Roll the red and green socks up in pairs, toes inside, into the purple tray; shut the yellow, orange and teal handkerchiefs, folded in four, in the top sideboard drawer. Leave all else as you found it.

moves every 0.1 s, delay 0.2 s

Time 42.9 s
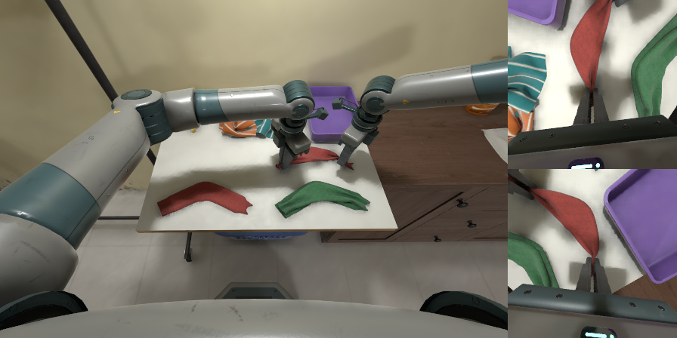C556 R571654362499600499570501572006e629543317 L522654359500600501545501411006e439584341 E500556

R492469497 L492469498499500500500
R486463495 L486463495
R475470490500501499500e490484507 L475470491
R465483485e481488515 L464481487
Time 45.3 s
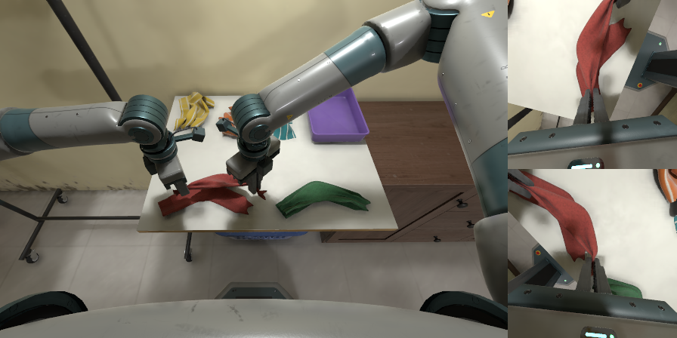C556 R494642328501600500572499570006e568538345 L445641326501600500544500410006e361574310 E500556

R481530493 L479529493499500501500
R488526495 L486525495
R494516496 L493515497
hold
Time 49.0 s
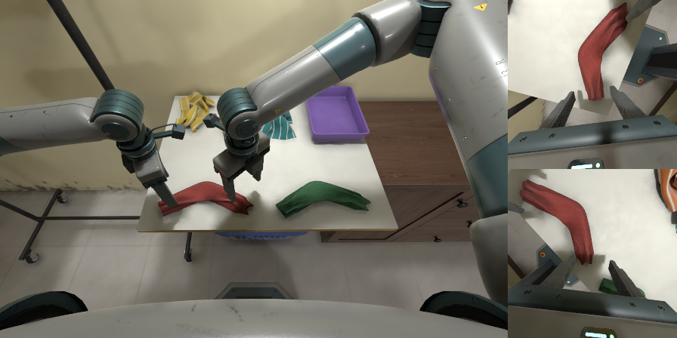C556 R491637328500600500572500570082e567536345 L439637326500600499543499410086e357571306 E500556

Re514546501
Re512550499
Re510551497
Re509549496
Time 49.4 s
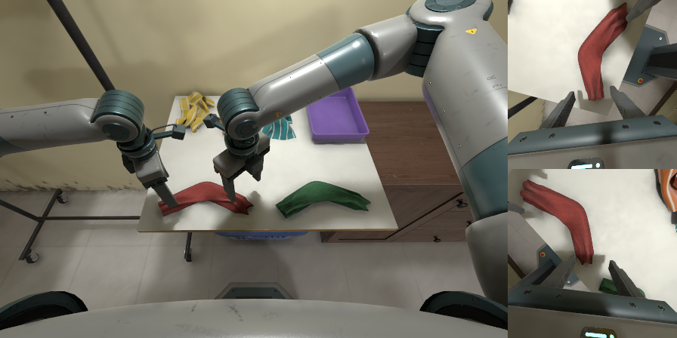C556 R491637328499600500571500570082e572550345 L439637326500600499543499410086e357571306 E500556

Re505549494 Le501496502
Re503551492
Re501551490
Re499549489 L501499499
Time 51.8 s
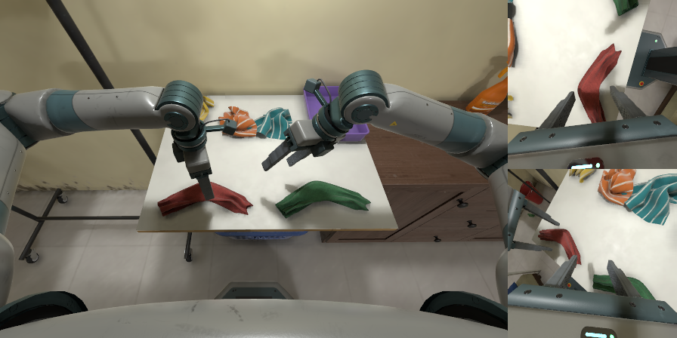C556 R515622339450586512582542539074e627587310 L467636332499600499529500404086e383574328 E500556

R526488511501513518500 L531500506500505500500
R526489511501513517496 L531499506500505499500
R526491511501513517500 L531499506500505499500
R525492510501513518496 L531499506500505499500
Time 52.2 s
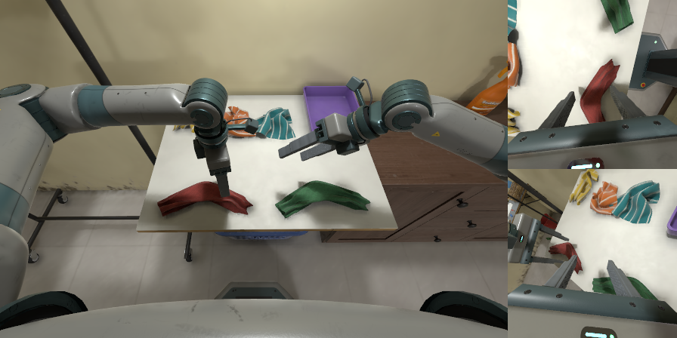C556 R525618344434572522575561526070e642587293 L479636335499600500523500403086e393575334 E500556

R525493510501513518500 L531499506501505500500
R526494510501512518500 L531499506501505500503
R525495510501512517500 L530499506501504500500
R525495510501513517496 L530499507500504500496
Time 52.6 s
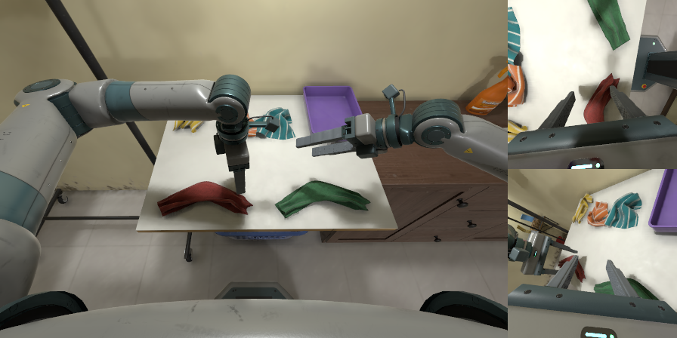C556 R533616348425558532565574517069e651584275 L489636337499600500518500402089e404575338 E500556

R525495509500513518500 L530499506500505500500
R525494509501513518500 L530499506500505499500
R526495509501512518500 L531500506501505499500
R525495508501512517496 L530500506501505499500
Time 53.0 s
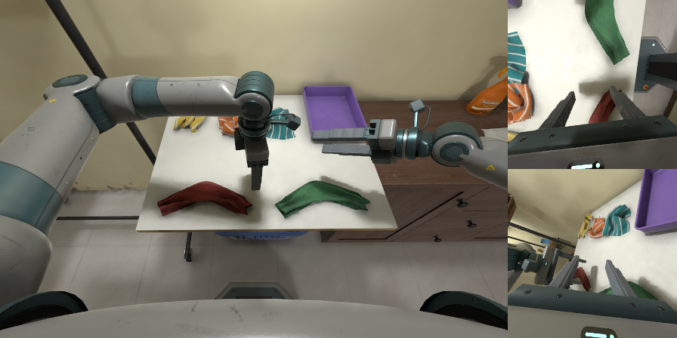C556 R542614351420541544549587508065e657579262 L499636340499600499512500401085e415575341 E500556

R523495508501512515500 L528499505501504500500
R520496508500511514500 L524499505500504500500
R518496507500510513500e495527475 L523499504500504500500
R519496506501510514500e491536470 L523499504500504499500
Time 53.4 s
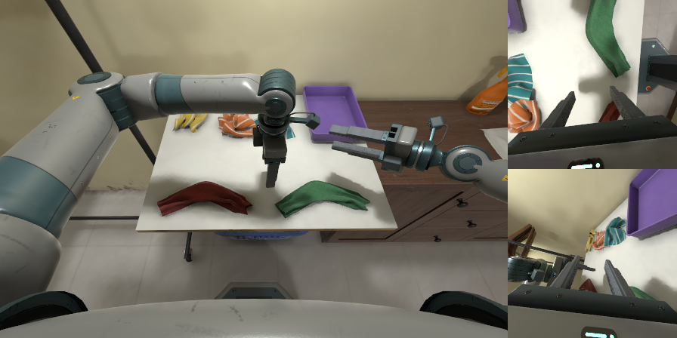C556 R551613354421526555533594503061e658580253 L509637342499600500507500400085e425575343 E500556

R521496506501511514496e486545465 L525499505501504499503
R523496506501512516500e479554461 L527499505501504499500
R524496506501512517500e473559460 L529499505501504500500
R522497505501511515500e472553466 L526499505500504500496
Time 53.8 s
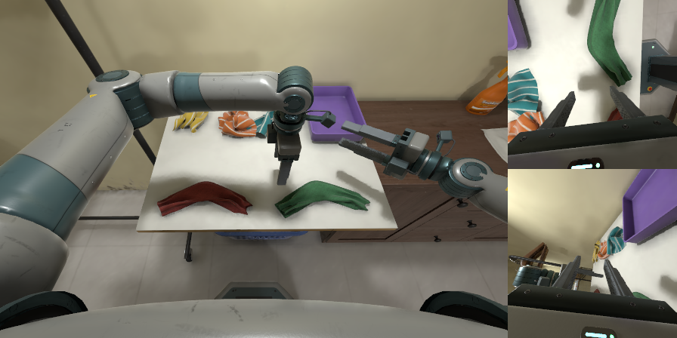C556 R558612357425512565516599501057e654593242 L518637344499600500502500400088e434574344 E500556

R517497503501509512500e475542474 L520500504
R510498502500506507500e483526485 L511499502500502499500
R504498501e490514493 L504499501501501499500
Re496506498
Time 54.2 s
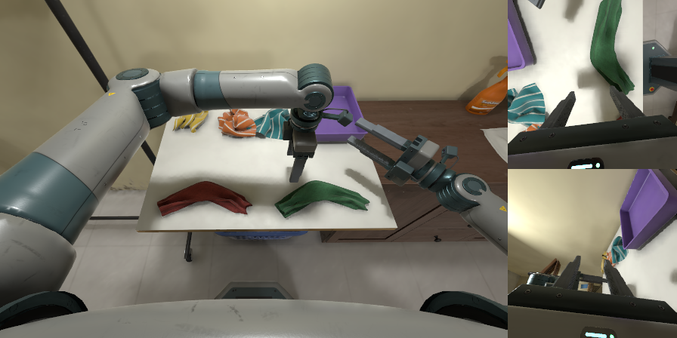C556 R565611359432500573501600500057e646608232 L526637346499600499498499400084e441574344 E500556

hold
hold
hold
hold
hold
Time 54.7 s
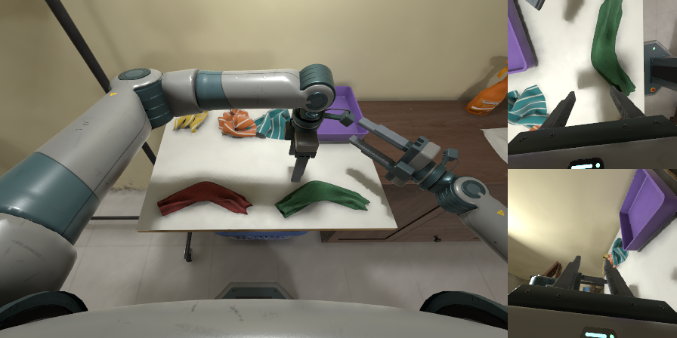C556 R565611359432500574500600500057e645609231 L526637346500600500497500400084e442574344 E500556

hold
R497499499 L498499499
L497499499
hold
R498498499
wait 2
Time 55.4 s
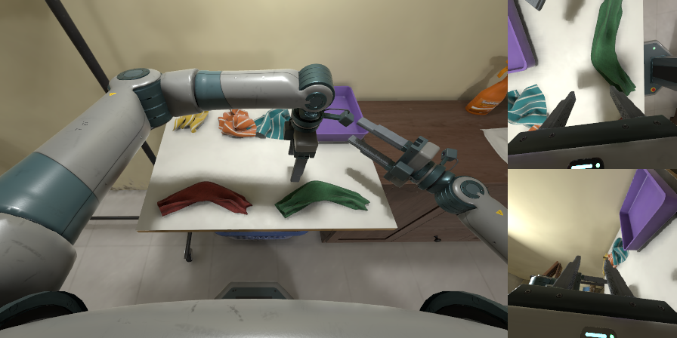C556 R565611359432500574500600500057e645609232 L526637346500600500498500400084e441574344 E500556

hold
B500500495
B500500482
B500500465
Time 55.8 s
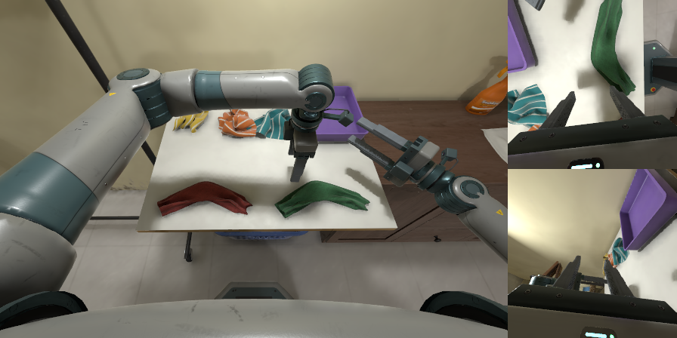C556 R565611359432500574500600500057e646609232 L526637346500600500498500400084e441574344 E500556

B500500451
B500500441
B500500436
B500500436
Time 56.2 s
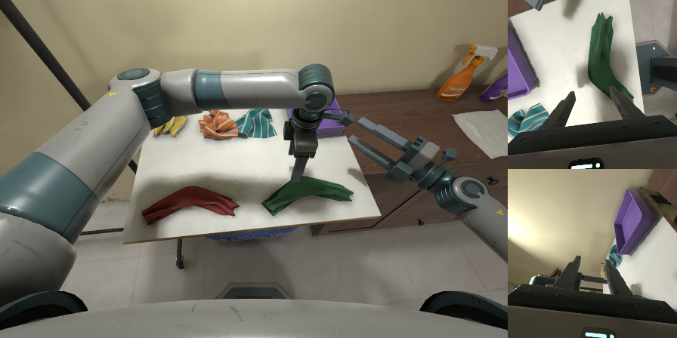C556 R565611359432500574500600500057e645609231 L526637346500600500497500400084e441574344 E500556

B500500442
B500500453
B500500467
R498499499 B500500484
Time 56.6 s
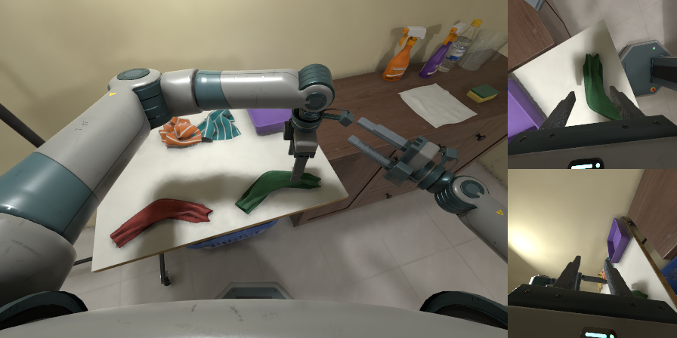C556 R564611359432500574500600500057e645609232 L526637346499600500497500400084e441574344 E500556

hold
hold
R499499499
hold
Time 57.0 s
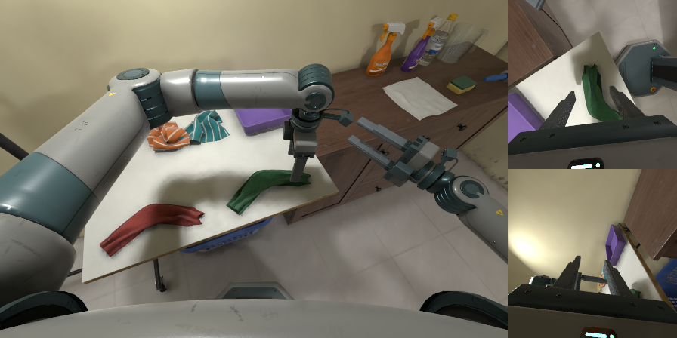C556 R564611359432500574500600500057e646609232 L526637346500600500498500400084e441574344 E500556

hold
hold
hold
L499505499
L500511499
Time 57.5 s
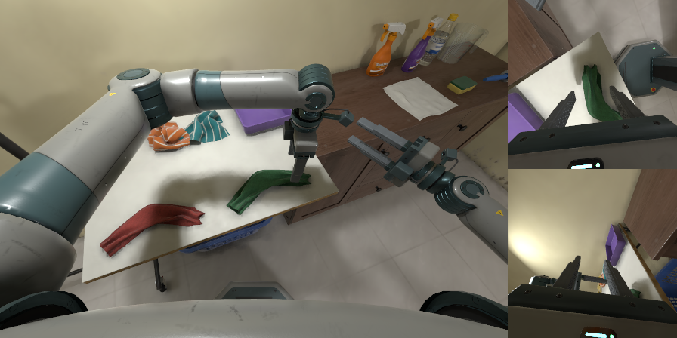C556 R565611359432500574500600500057e645609232 L526637346500600500497500400084e441574344 E500556

L500520498
L501526498
L500525498
L500520498500501499500
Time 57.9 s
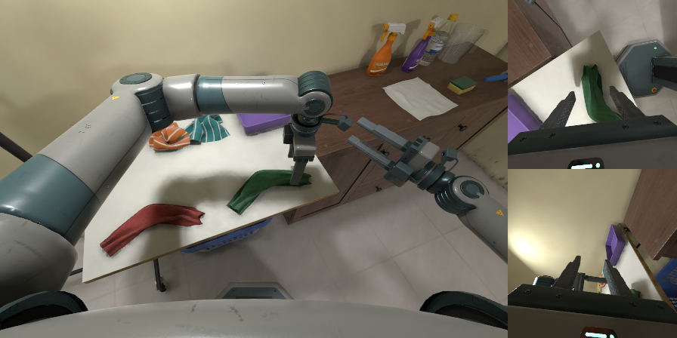C556 R565611359432500574500600500057e645609232 L526643346499600500498500400084e442577343 E500556

L499511498
hold
L500500499
hold
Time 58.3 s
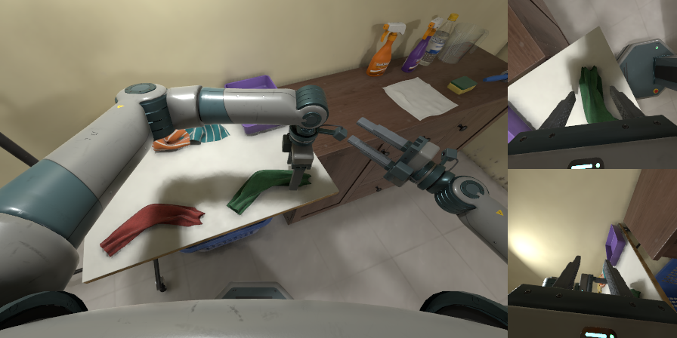C556 R565611359432500574500600500057e645609232 L526648346500600500497500400084e441581342 E500556

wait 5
L500502500500499500503
L500505500500499500497
L499509499
L499511499
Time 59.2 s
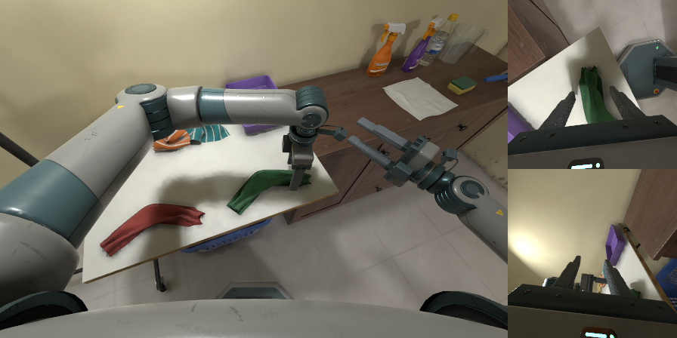C556 R565611359432500574500600500057e645609232 L527649346500600500497500400087e442581342 E500556

L499511499
L499509499
hold
L499501499500500500503
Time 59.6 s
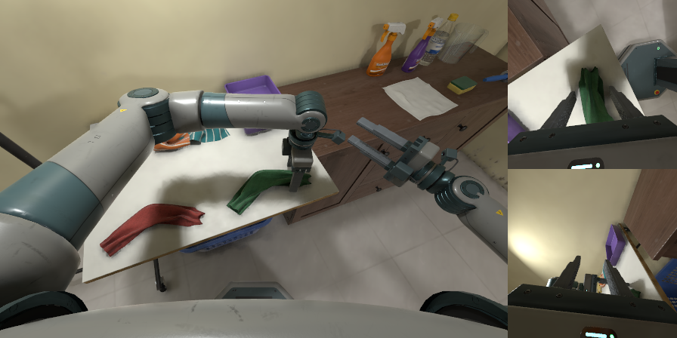C556 R565611359432500574500600500057e645609232 L527653346500600500498500400081e442584341 E500556

hold
L499499499500500500496
hold
hold
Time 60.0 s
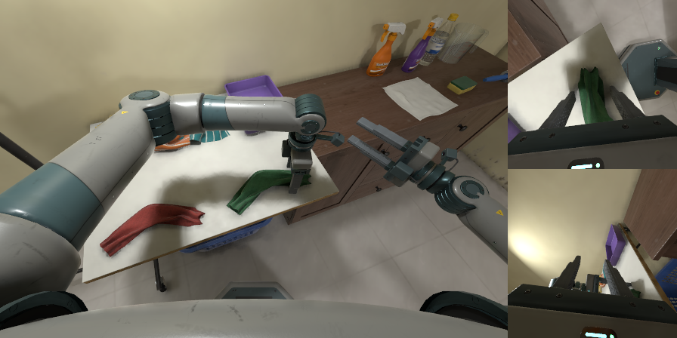C556 R565611359432500574500600500057e645609232 L527654346500600500498500400084e442584341 E500556

hold
hold
L499499499501500500460
L499499499501500500460
L499499499500500500460
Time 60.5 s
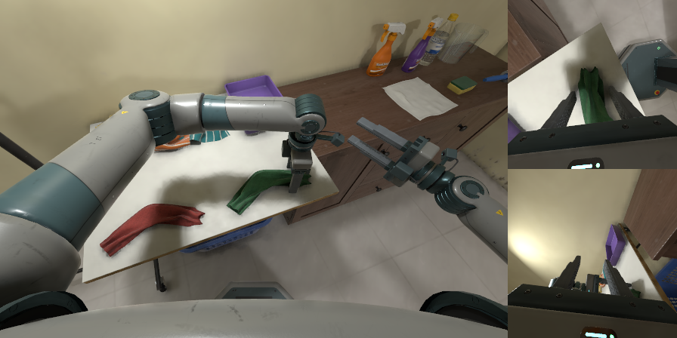C556 R565611359432500574500600500057e645609232 L527654346500600500498500400051e442584341 E500556

L499499499500500500490
L499499500500500500494
L499499499500500500491
L499499499500500500490
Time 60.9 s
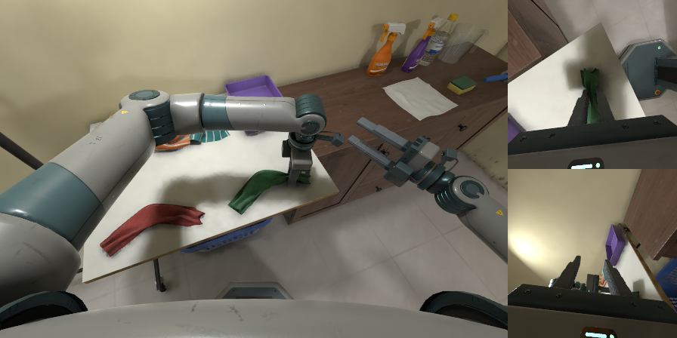C556 R565611359432500574500600500057e645609232 L527654346500600500498500400019e442584341 E500556

L499499499500500500495
L499499499500500500495
hold
hold
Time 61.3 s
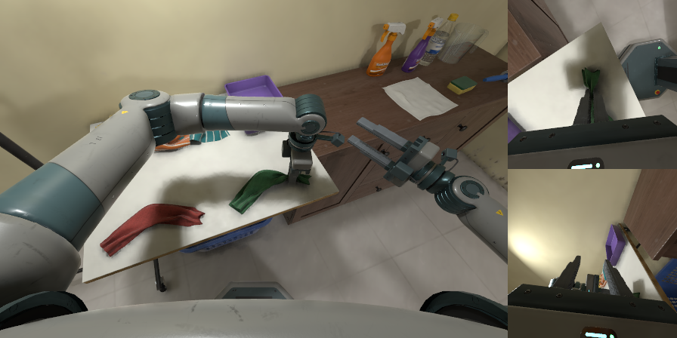C556 R565611359432500574500600500057e645609232 L527654346500600500498500400006e442584341 E500556

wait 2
L498493499500497499500
L497485498500494499500
L495474498500490500500
L493466497500488500500
L492462496500485500500
L490462496500483500500
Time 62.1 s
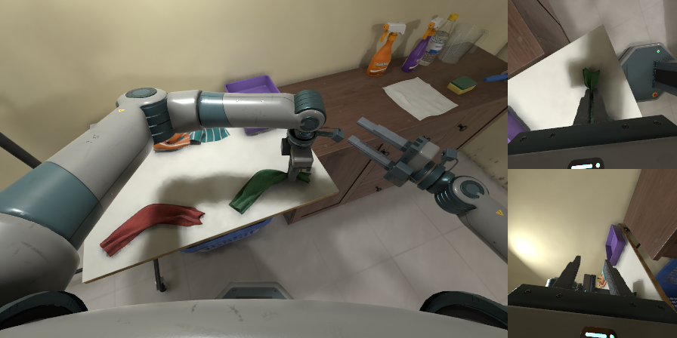C556 R565611359432500574500600500057e645609232 L526648345500600500506500400006e440581342 E500556

L489466496500482500500
L489470495500481500500
L489473494500481500500e493487503
L490474493500481500500e495487503
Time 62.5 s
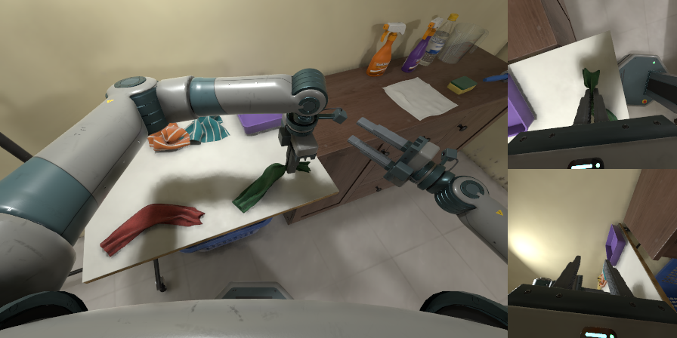C556 R565611359432500574500600500057e645609232 L523636344500600500526500403006e437576343 E500556

L489476492500481500500e494481504
L489477490500481500500e492475505
L489478490500481500500e492477504
L489480488499481500500e492481503
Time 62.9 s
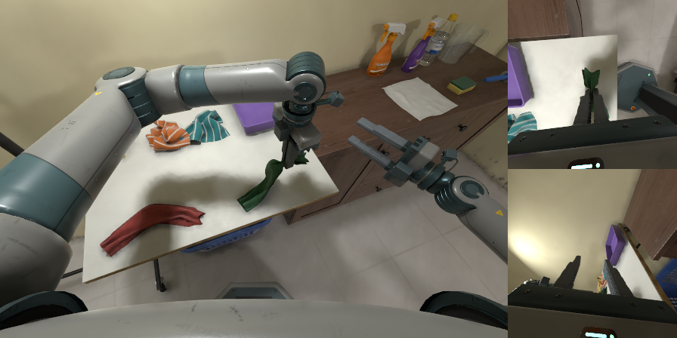C556 R565611359432500574500600500057e645609232 L519627342500600501547501412006e434570345 E500556

L488482488499481500500e492482502
L488484488499481500500e491478502
L488487486499481500500e490480502
L488490486500482500500e491487501
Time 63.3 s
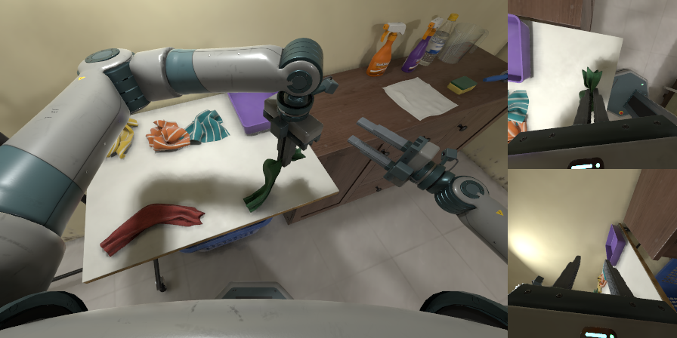C556 R565611359432500574500600500057e645609231 L516620339501600501566500425006e431563346 E500556

L490493487500484500500
L492494490500488500500
L495497493499493500500
hold
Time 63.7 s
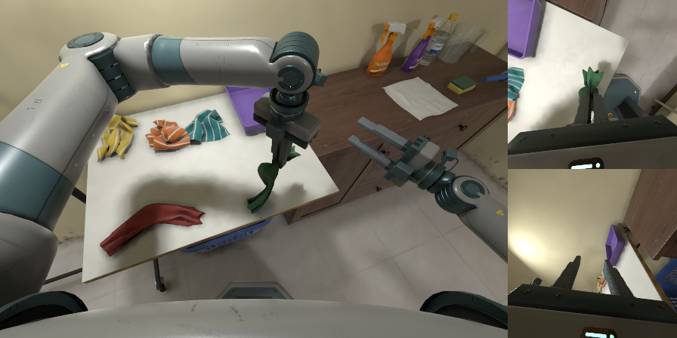C556 R565611359432500574500600500057e645609232 L512617334500600501580500440006e428559346 E500556

hold
L499499499500499500500
hold
hold
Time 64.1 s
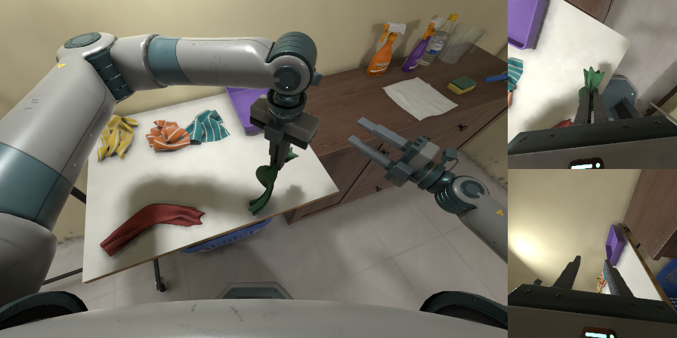C556 R565611359432500574500600500057e645609232 L511617333500600500583500444006e428559346 E500556

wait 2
R494500500500499500503 L500499500500499500500
R488501500500498500497 L501499502500498500500
R479503501500497500500e494510513 L503500504500497500500
R473504502500496500497e491514516 L504500505500496500500
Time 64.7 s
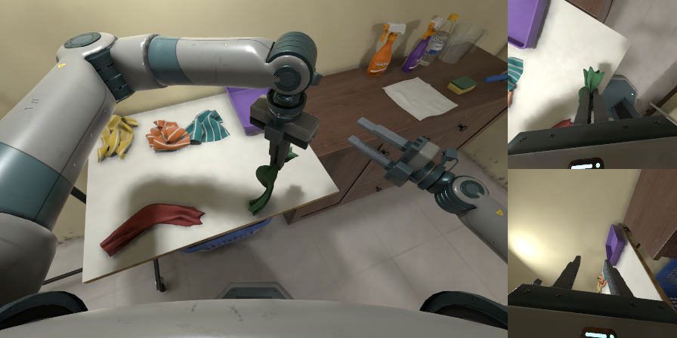C556 R564611359432500573500600500060e645610233 L512617334500600500583500445006e428559346 E500556

R468504502500495500500e489516518 L504499506500496500500
R467504501500495500500e488515519 L504499506500496500500
R467504500500494500500e488515518 L504499506501496500500
R467503499500494500500e488515518 L505499506501495499500
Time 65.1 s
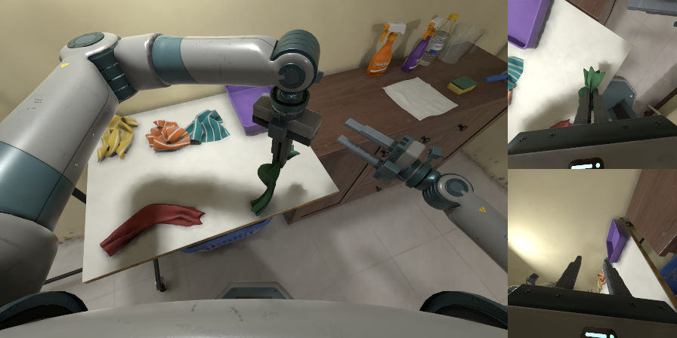C556 R555613360429500570500600500053e642615238 L513617336500600500585500448006e430559346 E500556

R467502498500494499500e490512519 L505499506500495499500
R467502497500495499496e493508520 L505499507500495500500
R467501496500495500500e495505521 L505499506500496500500
R467501496500495500500e495503522 L505499506500496500500
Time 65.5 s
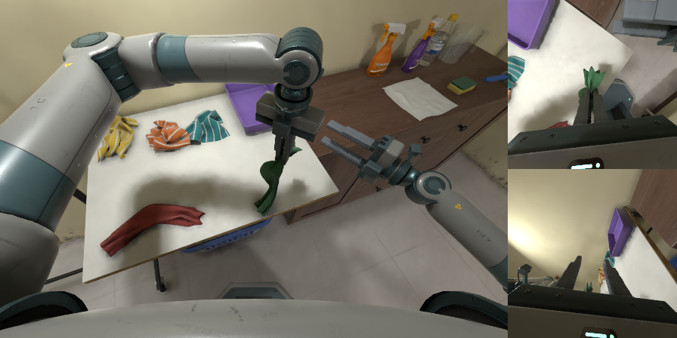C556 R543615360424500565500600500051e638619244 L515617338500600500588500453006e431559346 E500556

R467500495500495500500e496501522 L504499506500496500500
R467499494500495499496e497499523 L504499507500495500500
R467499493500495500500e499496524 L504499507501495500500
R468499492500496500500e501492526 L505499506501496500500
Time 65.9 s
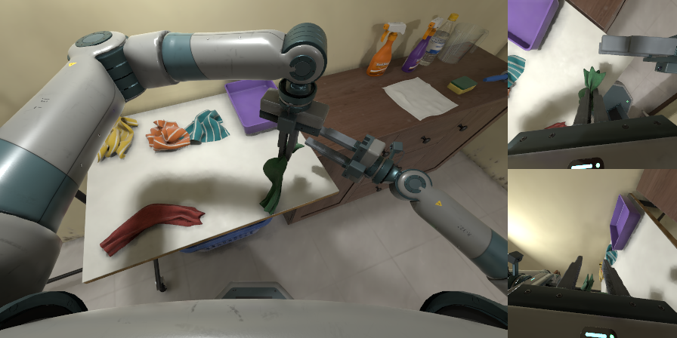C556 R532615359420500560500600500044e637619252 L517617341500600500590500457006e433559346 E500556

R473499493500497500500e500494522 L504499505501496500500
R479499494e498498516 L503499503
R487499496e497501509 L501499502500498499500
Re498502504
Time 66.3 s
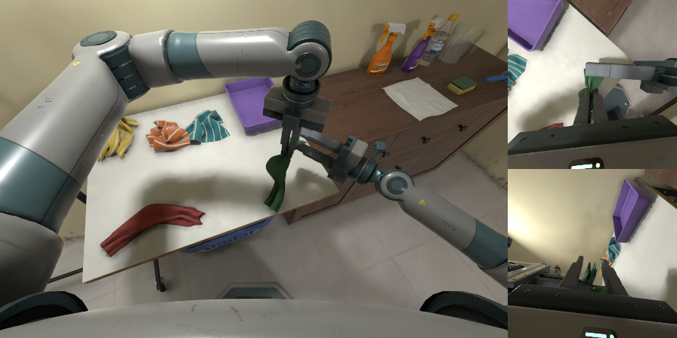C556 R522615357418500557500600500045e637617259 L519617343500600500592501462006e435558346 E500556

R497498498
L499499499500500500500
hold
R499498499500499500460
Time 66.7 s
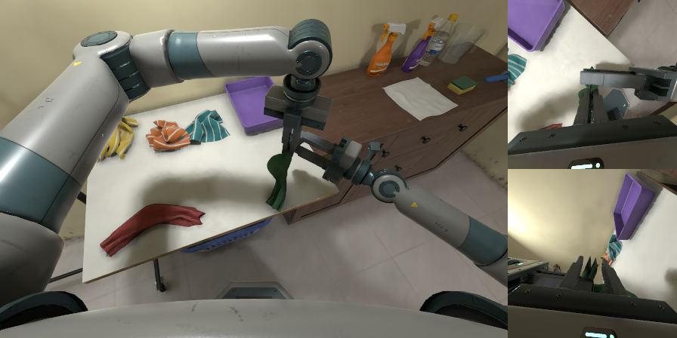C556 R520615356418500557500600500045e637618260 L519617344500600500593500462006e435559346 E500556

R498498499500499500460
R498499499500500500460
hold
hold
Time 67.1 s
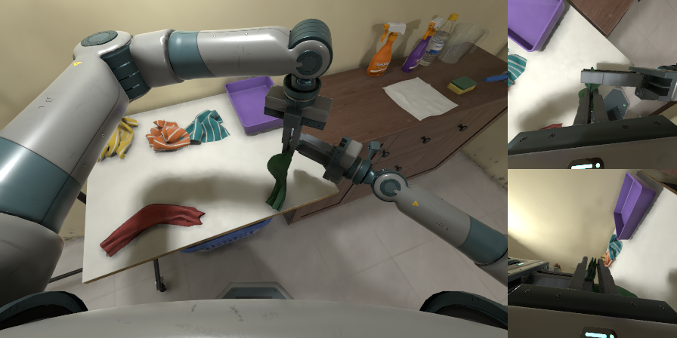C556 R520615356417500556500600500004e637617260 L519617344500600500593500462006e435558346 E500556

hold
hold
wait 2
L499493498500500500540
L499487497500500500540
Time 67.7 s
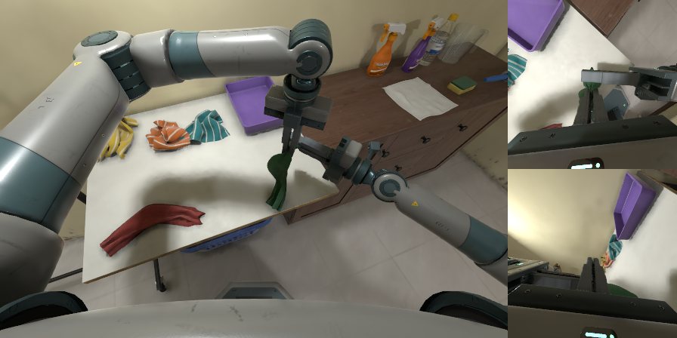C556 R520615356417500556500600500004e637617260 L519617344500600500593500462009e435558346 E500556

L498478496500500500532
L496473493500500500514
L492474490498501501500e496477501
L488478485495502502503e495473500
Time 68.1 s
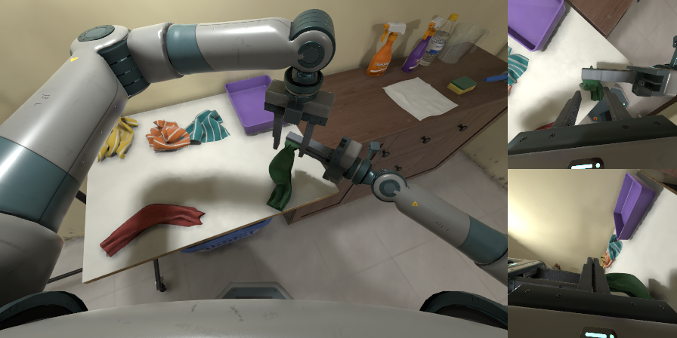C556 R520615356417500556500600500004e637617260 L519611343500600500593500462060e435555346 E500556

L483487480491505505500e495480500
L480493476487507507500e498491500
L476498474485508508500e497494500
L474500474485507508504e495492499
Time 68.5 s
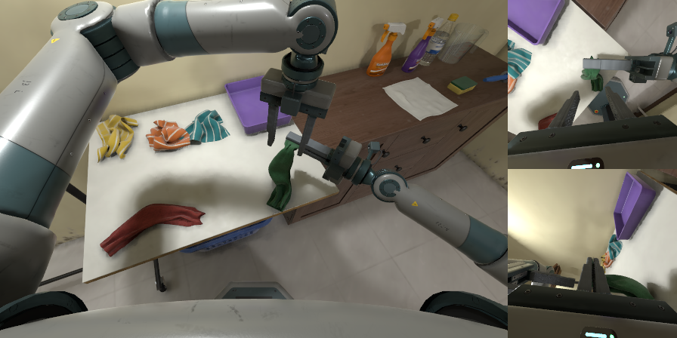C556 R520615356417500556500600500004e637617260 L514605337495600491591501458063e433548346 E500556

L473501474486507507500e493495500
L472502474487506507500e492495499
L472503474488506506500e492496499
L473504475489506506500e492495499
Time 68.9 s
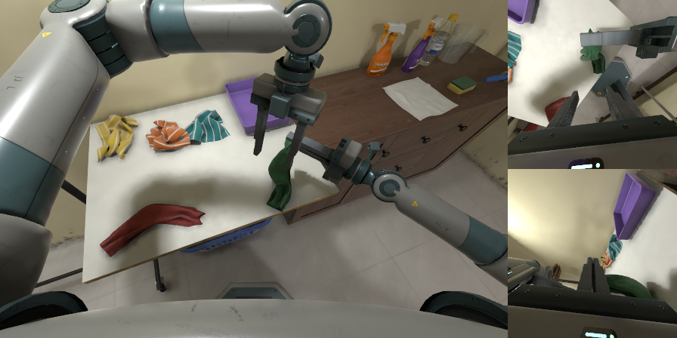C556 R520616356417500556500600500004e637617260 L505606328485596476586501450067e431546346 E500556

L478503479491505505500
L483502484494503504506
L489501489496502502500
hold
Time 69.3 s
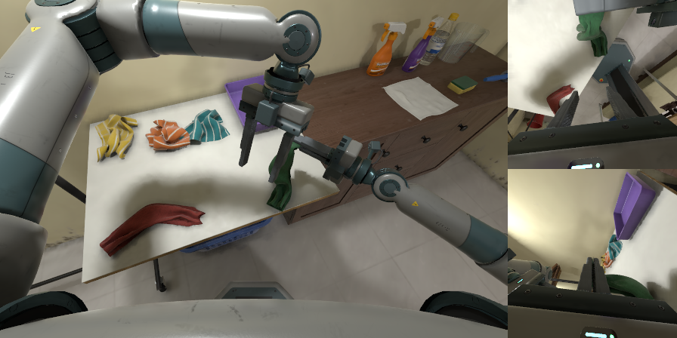C556 R520615356417500556500600500004e637617260 L498607321477591466583500445067e428544346 E500556

L497500498499500500497
L499500499500500500500
hold
hold
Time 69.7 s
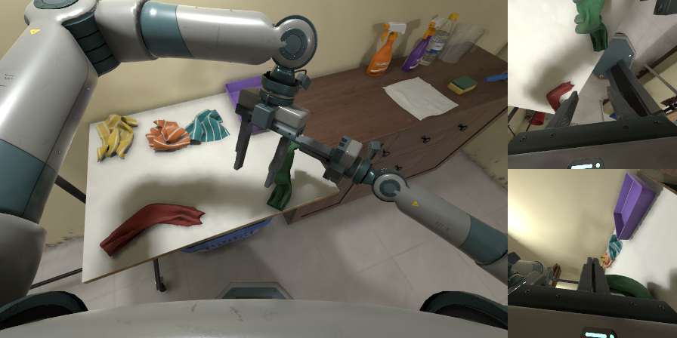C556 R520615356417500556500600500004e637617260 L496607320476591465583500444070e427545346 E500556

L499499499
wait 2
R498498499498499502500 L498497501501503498500
R498497499495499504500 L498496505502507497505
R498497499491499507500 L498493509504512494500e496486499
R498497499488499510500 L498492513506516492500e494478498
